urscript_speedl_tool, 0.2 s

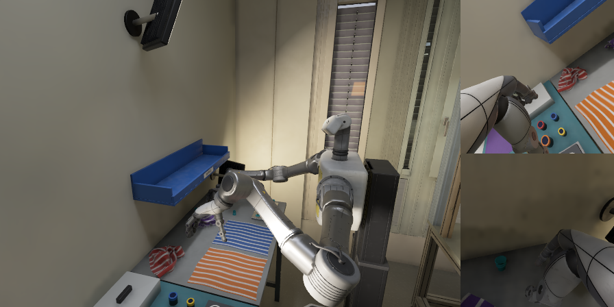R -154 790 1538, -42 88 -20, -52 -6 85, 24, tips 14 23 134, 16 79 135, 7 47 80, -11 44 71. L -81 516 782, 0 100 0, 95 0 -32, 104, tips 9 10 133, 25 -112 135, 7 -113 135, -11 -113 131. Base. Camera 831, 0 28 96, 100 1 0

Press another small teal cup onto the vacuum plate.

speedl(in_tool([0.086, 0.018, 0.071, -0.03, -0.01, 0.06]), a=5) # right
rq_move(196) # right
set_thumb([0.000, 0.000, 0.000]) # right
set_index([0.000, 0.000, 0.000]) # right
set_middle([0.000, 0.000, 0.000]) # right
set_ring([0.000, 0.000, 0.000]) # right
speedl(in_tool([0.000, 0.000, 0.000, 0.00, 0.00, 0.00]), a=5) # left
rq_move(0) # left
set_thumb([0.000, 0.000, 0.000]) # left
set_index([0.000, 0.000, 0.000]) # left
set_middle([0.000, 0.000, 0.000]) # left
set_ring([0.000, 0.000, 0.000]) # left
set_base([0.000, 0.000, 0.00])
